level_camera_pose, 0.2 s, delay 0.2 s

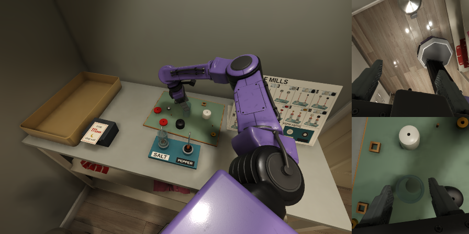R 55 588 593, 42 91 1, 2 0 -100, 61. L -531 225 -147, 0 100 0, 73 0 69, 94. Base. Head -43 50. Camera 683, 0 76 65, 100 0 0
R514647398542591501502500400061 L367556213500600500573500569094 B500500500 E500500

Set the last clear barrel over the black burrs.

R514653398542591502503500400061
